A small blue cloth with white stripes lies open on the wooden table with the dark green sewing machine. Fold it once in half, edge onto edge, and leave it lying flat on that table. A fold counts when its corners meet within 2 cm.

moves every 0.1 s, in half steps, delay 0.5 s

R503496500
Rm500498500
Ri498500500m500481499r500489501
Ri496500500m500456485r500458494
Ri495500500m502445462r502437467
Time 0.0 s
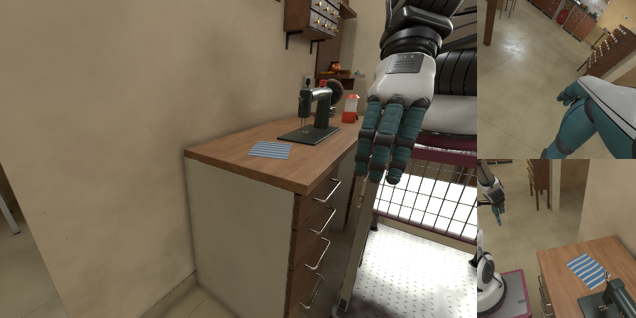C521 R555526320500600500437500423096t515488623i521606624m504606625r487607622e613395377

Rm502459456r503449447
Ri498500500m502482469r502478457
R503498500r501496479
Rm500499494r500499493
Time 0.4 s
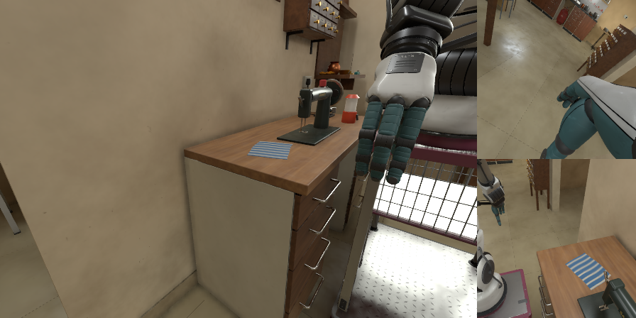C521 R555526320500600500437500422096t515488623i520606624m504594625r487599622e613395377

Rt500501500i500499500m500500495r500500495
R500498513t500512501i500489501
R495502536498496501500t500514501i500488501
R489508567498494501500t500515501i500485501
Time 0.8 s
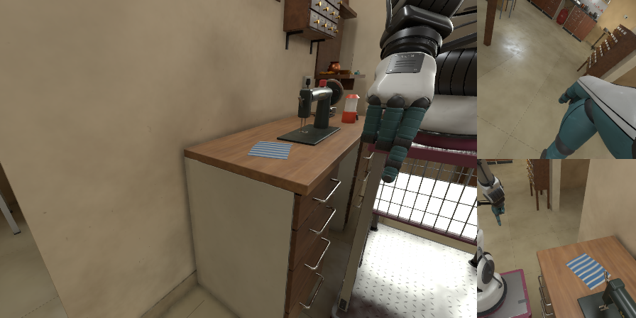C521 R555525320500600500437500422071t515488623i516605624m506544580r490540572e613395377

R484512593498492501500t500513500i500487500
R481516609498492501500t500504500i500495500
R480516614498490501500t500509500i500491500m500500497r500500498
R480516614498490501500t500502500i500497500m501500500r500501500
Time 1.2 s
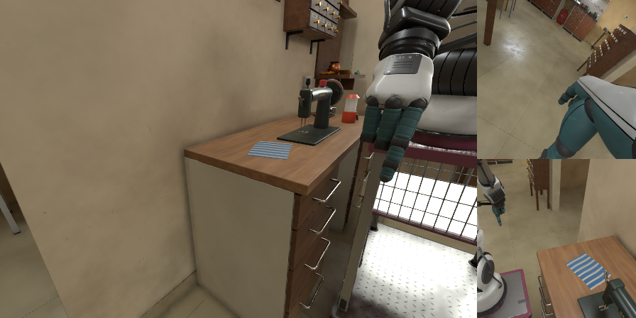C521 R555526322500600500437500422061t515495624i516598625m506543574r490540566e613395377

R482516613500490500500t500507500i500493500m500500499r500501499
R482516610500492500500t499500500i500501500m500500502r500500501
R480516612498492501500
R479516610498490501500t500498500
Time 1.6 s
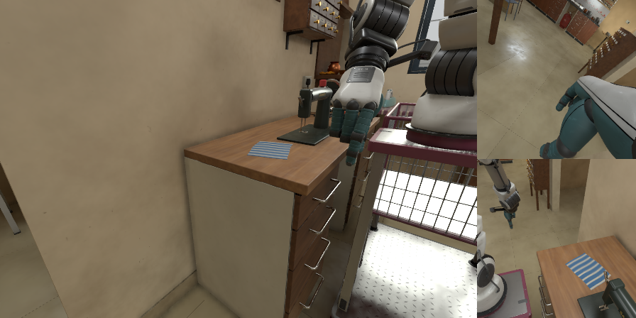C521 R551529341499600499442498419042t515508624i516585625m506543574r490540566e610395384

R480518614498490501500
R480520612500490500500
R482520610500490500500
R480520612498490501500
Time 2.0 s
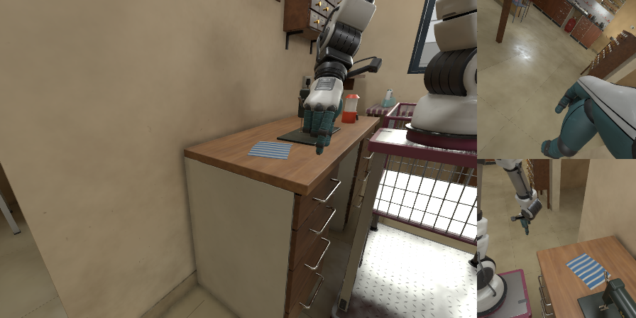C521 R547533364499600497447497415034t515512624i516580625m506543573r490540565e603397392

R479522613498492501500
R481524609500492503500
R480526612500492503500
R481528609498490501500
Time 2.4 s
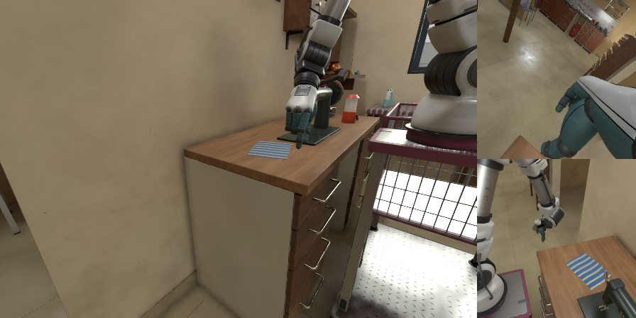C521 R542537387499600496454496412036t515511624i516582625m506543574r490540566e595401401

R481532606500490500500
R484530591500492500500
R488524570500494500500
R495516542
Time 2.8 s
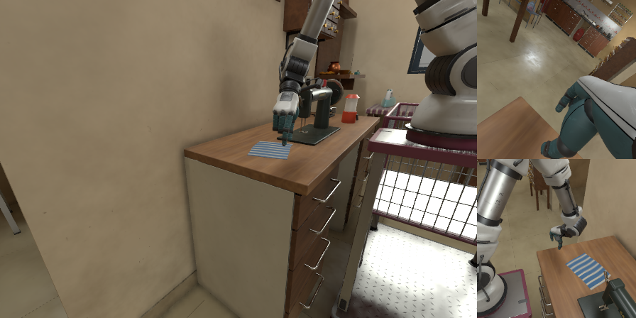C521 R538542410497600494459494409036t515511624i516582625m506543574r490540566e585408411

R499506518
Re502502509
hold
hold
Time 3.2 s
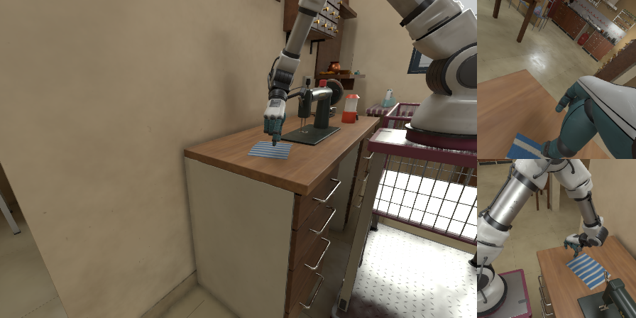C521 R534550432498600493466493406036t515511624i516582625m506543574r490540566e574420424

hold
hold
hold
R504494499
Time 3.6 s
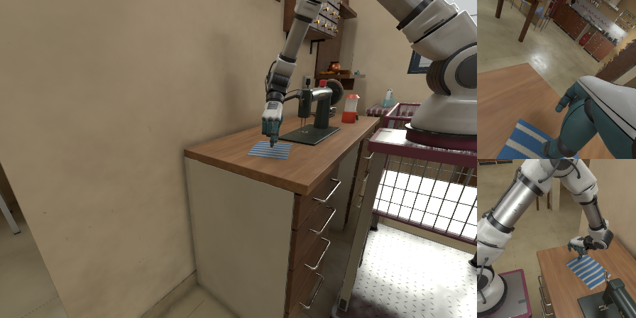C521 R533551434498600493466493406036t515511624i516582625m506543574r490540566e574421426

R504492499
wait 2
R500500500
R490518500
R480538500498500501500
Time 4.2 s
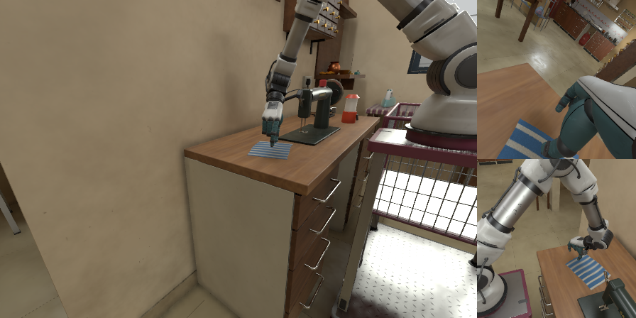C521 R534551434498600494466493406036t515511624i516582625m506543574r490540566e574421426

R483546501
R490542500
R497530500
R500518500501498502500
R499508498
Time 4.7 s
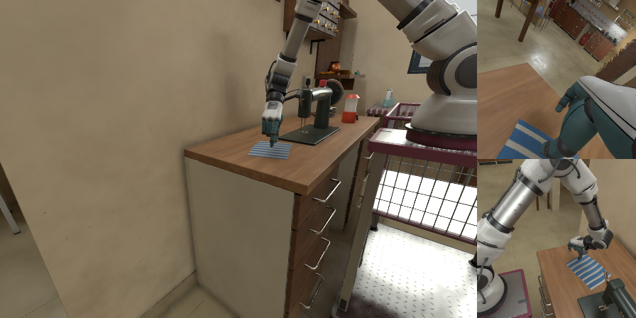C521 R532553434498600494466493406036t515511624i516582625m506543574r490540566e571424427

R495502494
R482502481500506500500
R471500469498512501500
R466500463498514501500t499503500
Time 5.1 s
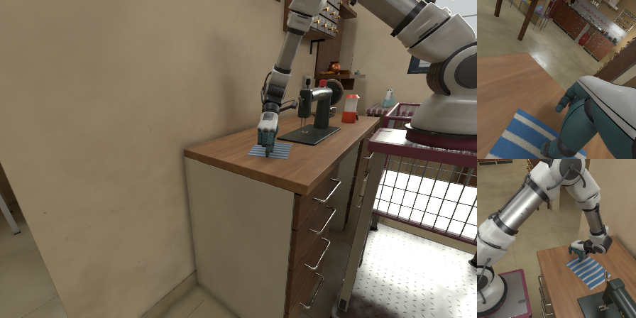C521 R530561434498600493466492406036t515511624i516582625m506543574r490540566e568429429

R463500463498514501500
R462500461498514501500t499504500
R463500463498514501500t499504500
R465500461498514501500t499504500
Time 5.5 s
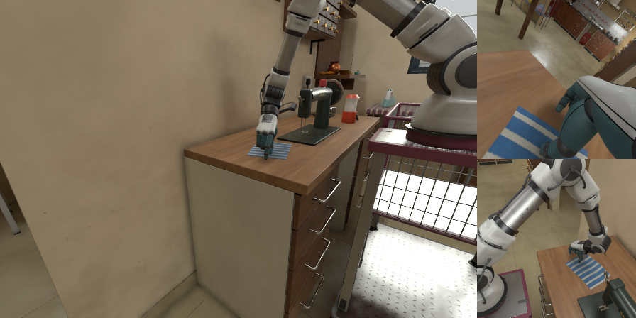C521 R528562433497600494465493406038t516509624i516582625m506543574r490540566e567429429

R465500461498514501500
R464500460498512501500t500504500e491504489
R463500463500512500500
R471504469511510494500
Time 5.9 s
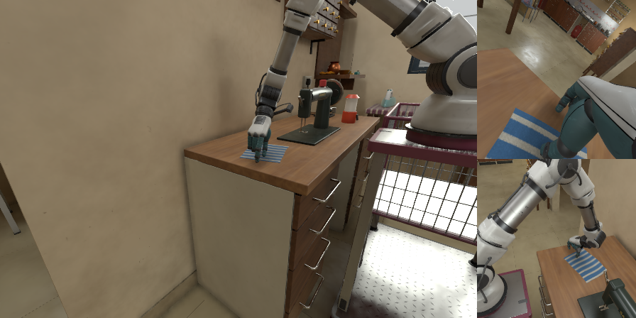C521 R519562424497600494455493411038t515510624i516582625m506543574r490540566e565429423

R480508475520508487500
R483510478526506482500t501503500
R485510481528506481500
R486510483528504481500
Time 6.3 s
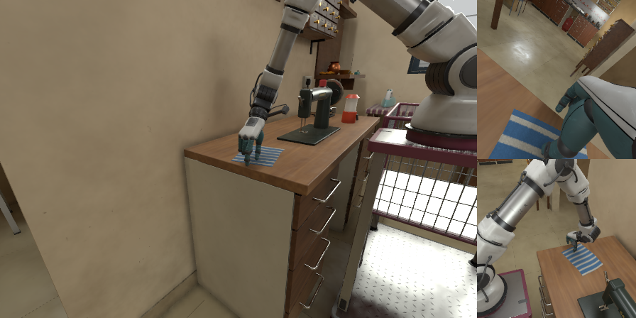C521 R512562418497600494448494415037t514511624i516582625m506543574r490540566e564429420

R488510484528504481500
R486510485528504481500
R487510487528504481500t501502500
R490512487528504481500
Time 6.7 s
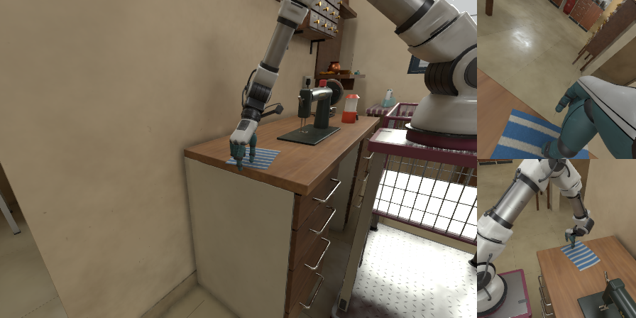C521 R507563413505600507443508418036t514511624i516582625m506543574r490540566e561429410

R491512489530504479500
R494510492530502479500
R495506494528502481500t500504501
R498492494519502488500
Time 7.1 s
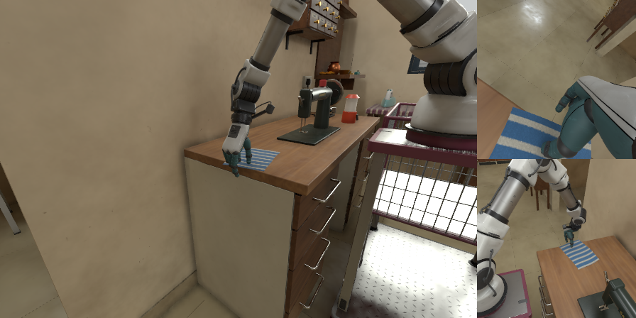C521 R505566411520595526444533424036t515512624i516582625m506543574r490540566e557432392

R498478501t499504500
R485476527t499501500e495500519
R474486548t499498499
R489498554t500497500
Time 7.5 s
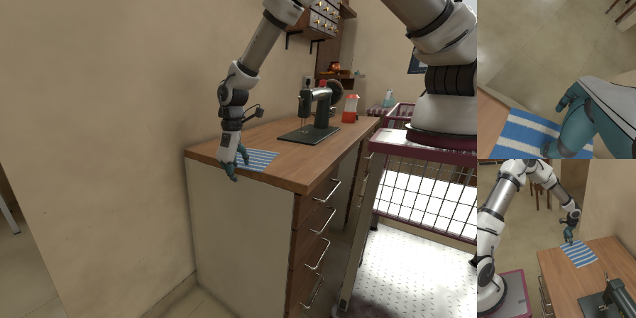C521 R503568410534584543449555434038t516510624i516582625m506543574r490540566e553441372

R514502540
R517500522
R509498508
hold
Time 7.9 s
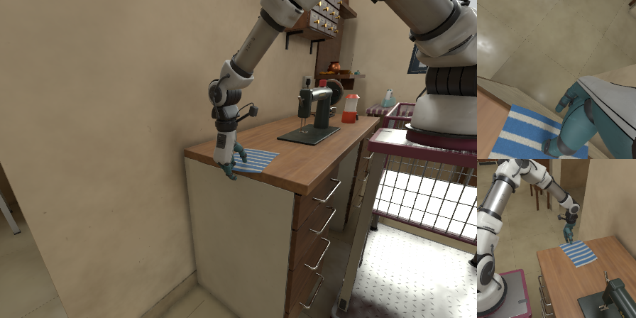C521 R501566411539578549451563439033t515514625i516582625m506543574r490540566e553444367

hold
hold
hold
R502490496500488500500t500505500i499495500
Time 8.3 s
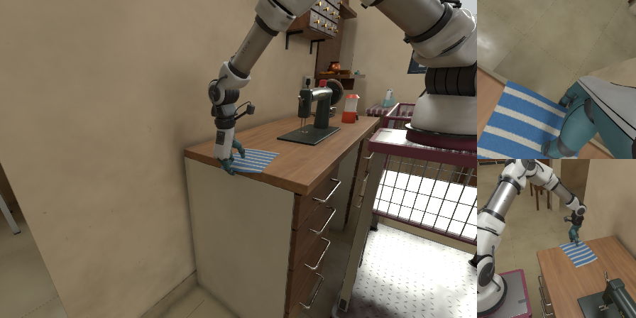C521 R501566419539578549451563439036t515511625i516582625m506543574r490540566e551445372

R501486492500478500500
R501482489500474500500t500505500i500495500
R503482490500476500500t500504500i500495500
R502480493500484500500t500504500i500495500
R502478493t500504500i500495500
R502482496t500505500i500495500
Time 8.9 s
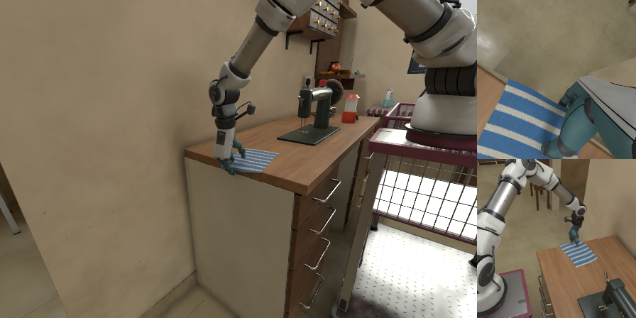C521 R501566419537578550453563438035t515512625i515581625m506543574r490540566e551445372

R499488496t500505500i500495500
R499494496t500505500i500495500
R501496494t500505500i500495500
R501498494t500506500i500494500
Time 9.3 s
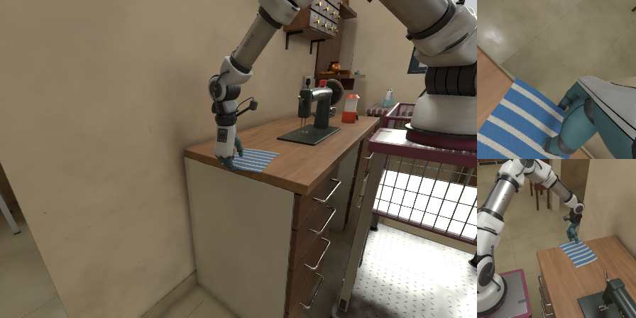C521 R501563417529578556464563431026t515518625i515574625m506543574r490540566e553442371

R499498496t500506500i500494500
R499498496t499506500i500494500
R500498497t500505500i501494500
R500498497t500506500i501494500
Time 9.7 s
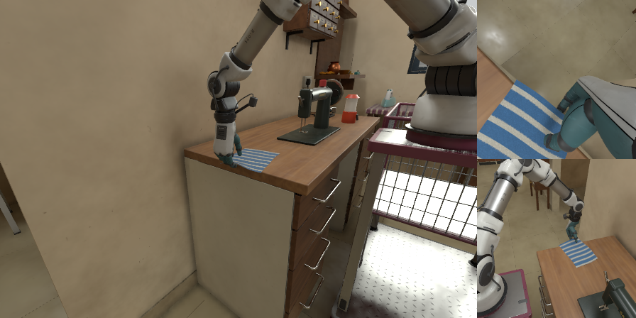C521 R500561416529578556464563431018t515523625i515569626m506543574r490540566e554441370

R499498496t500506500i501494500
R501498494t500506500i501494500
R501500494t500506499i501494499
R500500497t500506499i501493498
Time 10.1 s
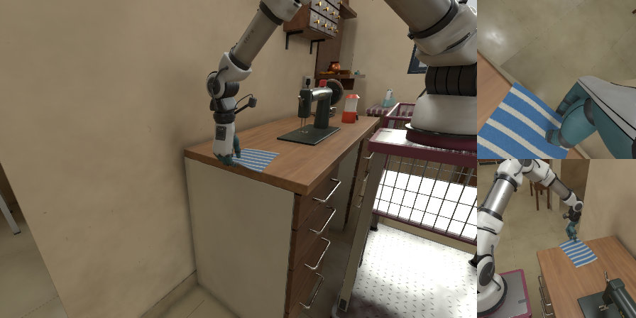C521 R500561415529578556464563431007t515530625i515562626m506543574r490540566e554441370

R499498496t500507499
Rt500506499i500497499
R502494499497500502500t500507498i501493498m500500499r500500499
R505490506486500508500t501511496i502488496m500500497r500500497e504476545
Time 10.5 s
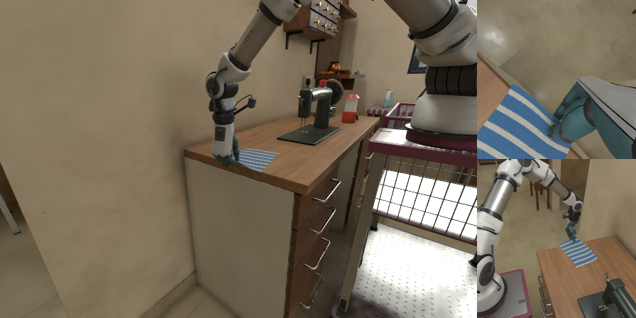C521 R499561414529578556464563431000t515537625i516555626m506543574r490540566e553442369

R507482512474500512500e509460577
R509474518468500515500m500500497r500500497e515452595
R512472521467500516500m500500497r500500497e518456598
R514472525466500519500m500500497
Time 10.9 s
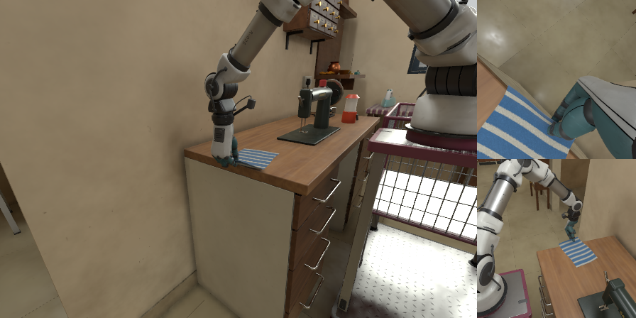C521 R499562413529578556464563431000t515539625i516555626m506543574r490540566e553442368

R515470526466500519500m500500497r500500497
R517472525467500516500m500500497r500501497
R514474525468500515500m500500497
R509482518479500512500m500500497r500501498
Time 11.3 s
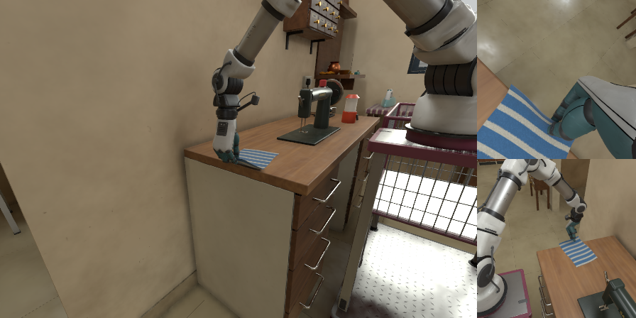C521 R499560415523587544460550423000t515539625i517554626m506543571r490540563e555435381

R505490506m500500497r500501498
Rm500501498
Rr500501499
Rm500501499r500501499
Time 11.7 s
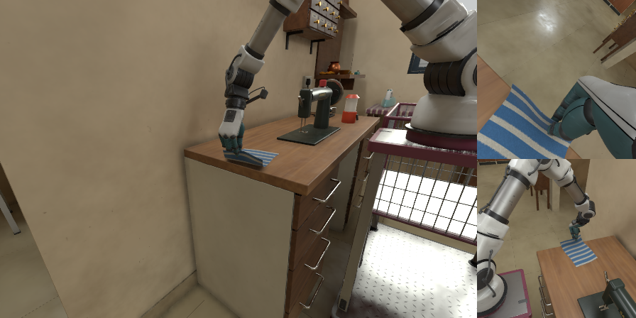C521 R502555419512597523456525414000t515539625i517554626m506544567r490540559e560428399

hold
hold
R504498502
hold
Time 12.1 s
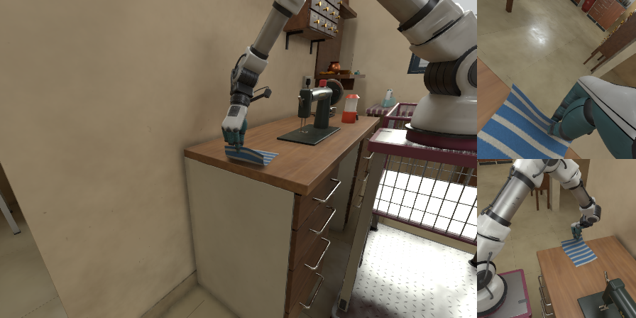C521 R502553421506599514455515412000t515539625i517554626m506544564r490542556e562427406

hold
hold
R509482515491500507500
R516472533481500512500
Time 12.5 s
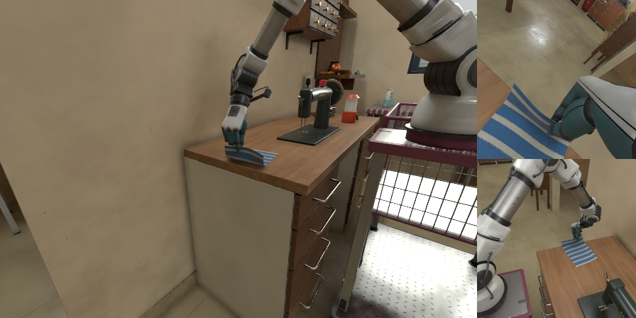C521 R502553421507599514454515412000t515539625i517554626m506545563r490543556e562427406

R524470550480500513500
R526480553486500511500
R530490558495500509500
R532502561498500507500
R532516561502500506500
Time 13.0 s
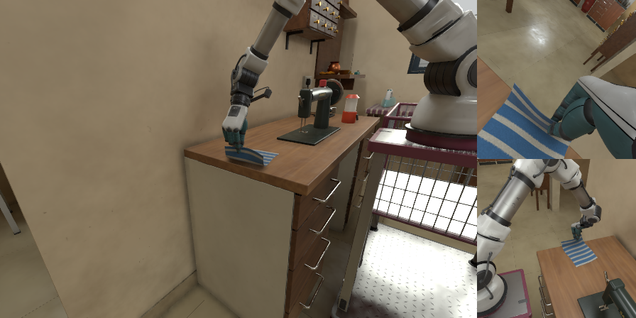C521 R503552422505599511454513412000t515539625i517554626m506545563r490543556e563426408

R534524563503502508500e504514545
R526526550505500506500e502516542
R522526541504500505500
R515524526502500503500
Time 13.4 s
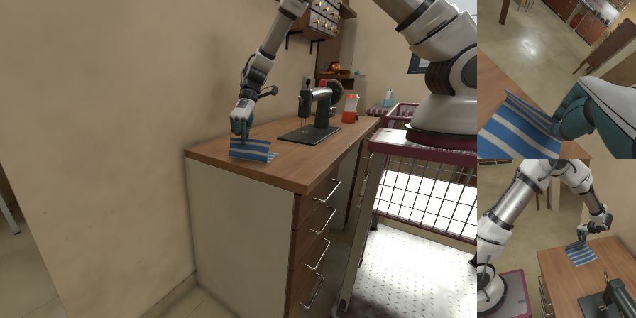C521 R507549432497600502454500411000t515539625i517554626m506545563r490543556e567425418

R512516519
R507508509501500502500
hold
hold
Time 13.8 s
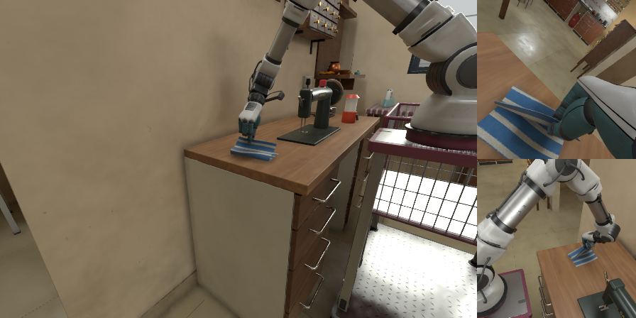C521 R513553444492600503453499412000t515539625i517554626m506545563r490543556e568427427

hold
hold
hold
R501494502t500504498i500496498m500500502r500499502
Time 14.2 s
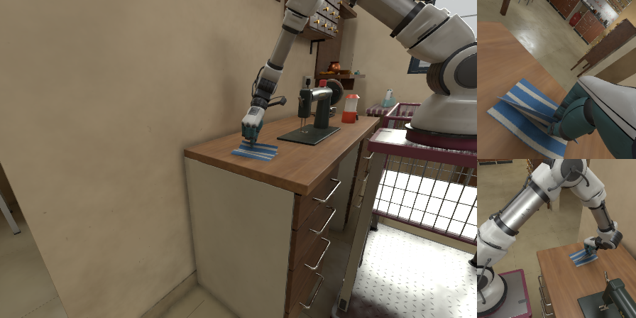C521 R515558448491599505453500412000t515539625i517554626m506545563r490543556e568429430

R502492503t500490499i499511500m500499507r500498506
R504490505t499479500i498522500m500500508r500497507
R505488504t500478500i499523500m500499505r500498507
R506484505i499515499m500500502r500500505
R506474505m500500502
R504466502m500500504
R505466486506500495500
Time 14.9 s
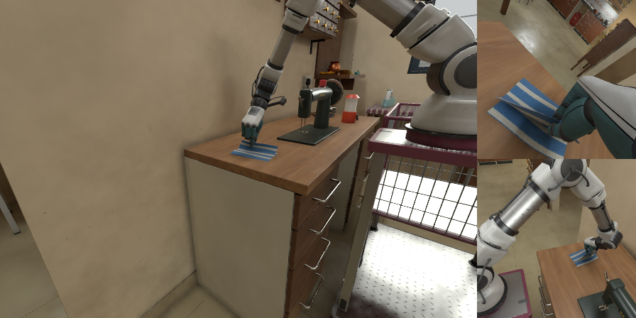C521 R515557448491599505454500411000t515538624i517555626m506544565r490542558e568429430

R504476469511500489500
R506498452513500485500
R508526448512502486500
R504542456508500491500
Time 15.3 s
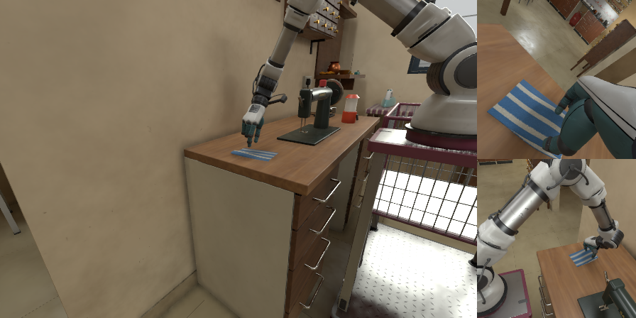C521 R516555449491599505454500411029t515517624i515577625m506544571r490540565e569428430

R499544476
R498538491
R502524499
R503508500500500500500
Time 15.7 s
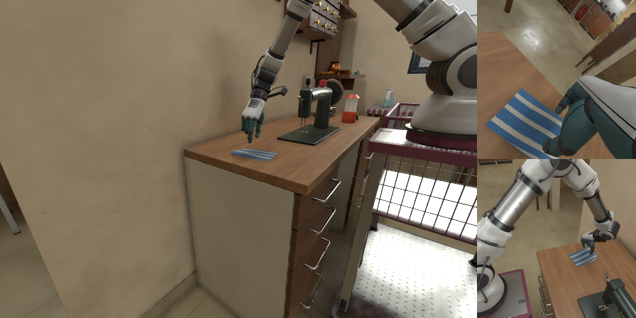C521 R516551444497599511454508412030t515516624i515578625m506544574r490541566e570423422

R503492500
R500466497
R499438496
R497410490e539450472
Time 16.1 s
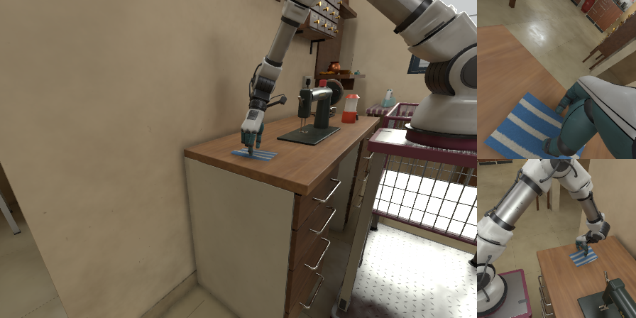C521 R516560438501599514454513412030t515516624i515578625m506544574r490541566e565427419

R495396484e547446469
R494402482
R494428482
R495458491
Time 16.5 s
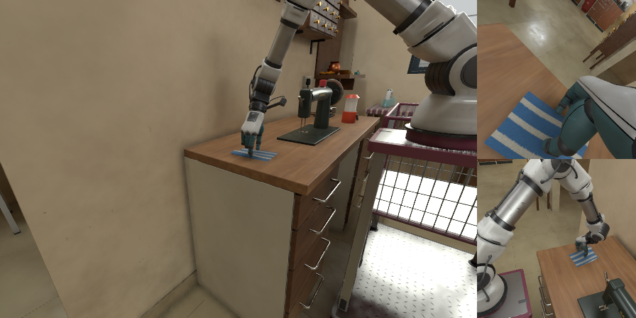C521 R516559438502599514454513412030t515516624i515578625m506544574r490541566e565427418

hold
hold
hold
R490532523
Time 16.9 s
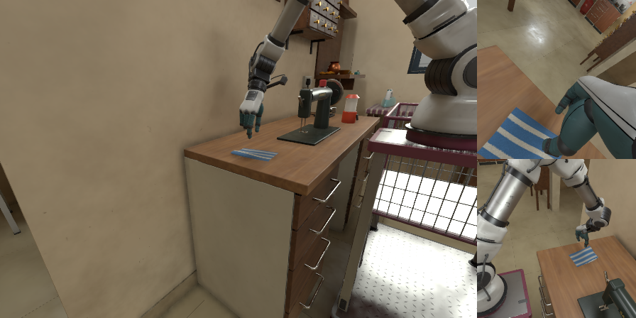C521 R515541435501599514454513412030t515516624i515578625m506544574r490541566e574416412

R476566544
R467586556
R471582551
R479572529e458560538
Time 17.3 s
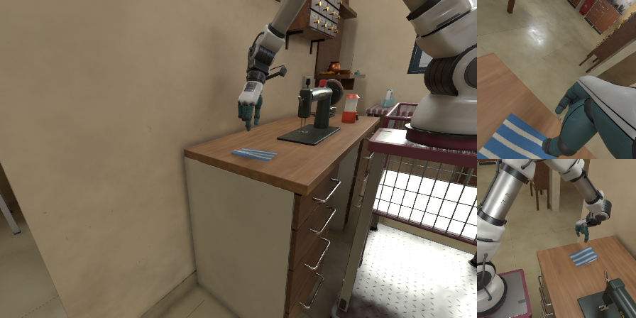C521 R514536434501599514454513412030t515516624i515578625m506544574r490541566e576414410

R491556505
R498536494
R500524497
hold
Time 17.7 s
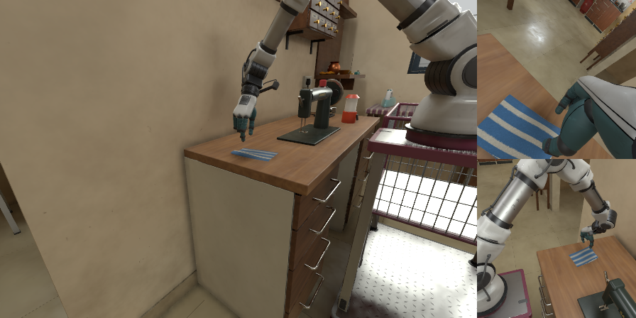C521 R509549442502599514454513412030t515516624i515578625m506544574r490541566e568423416

R502492499
R500466497
R501438494
R497410490
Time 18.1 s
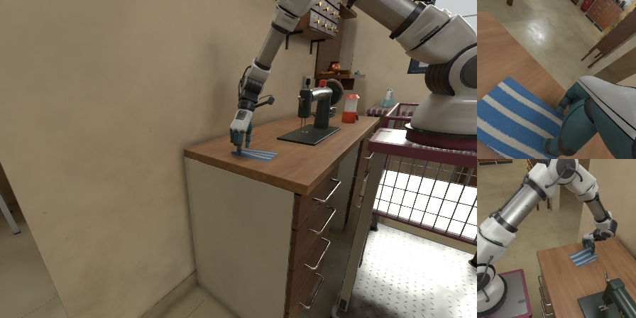C521 R507560444502599514454513412030t515516624i515578625m506544574r490541566e561433421

R495396484
R494406482
R495428484
R495458491
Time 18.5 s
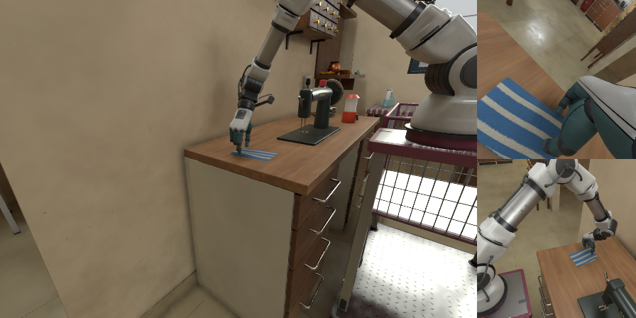C521 R506557444501599514454513412030t515516624i515578625m506544574r490541566e561432420

Re506494501
R503496500
hold
hold
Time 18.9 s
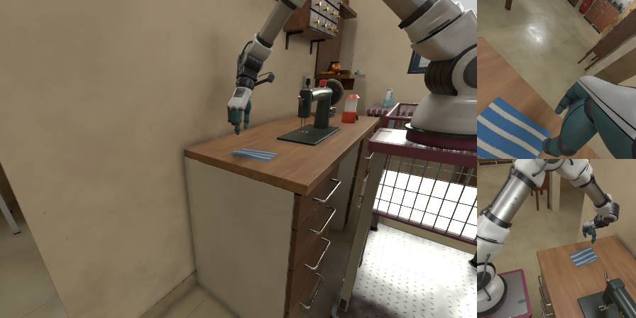C521 R505539441501599514454513412030t515516624i515578625m506544574r490541566e568422414

hold
hold
hold
hold
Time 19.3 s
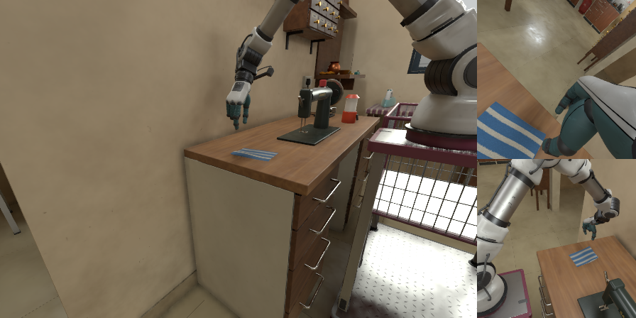C521 R504536440501599514454513412030t515516624i515578625m506544574r490541566e570420413

hold
hold
hold
hold
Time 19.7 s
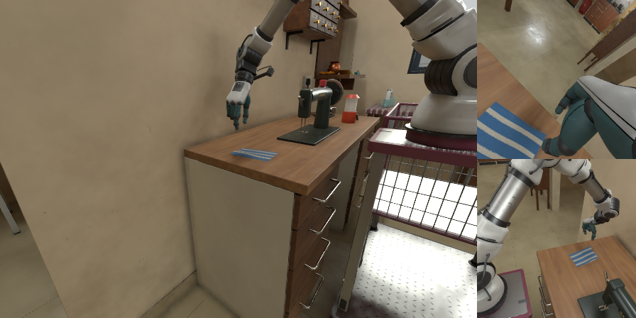C521 R504536440501599514454513412030t515516624i515578625m506544574r490541566e570420413

hold
hold
hold
hold
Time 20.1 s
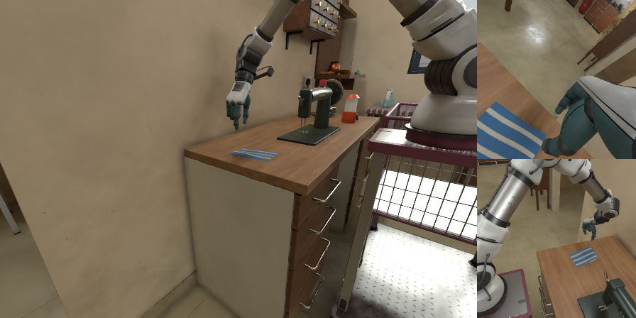C521 R504536440501599514454513412030t515516624i515578625m506544574r490541566e570420413

done
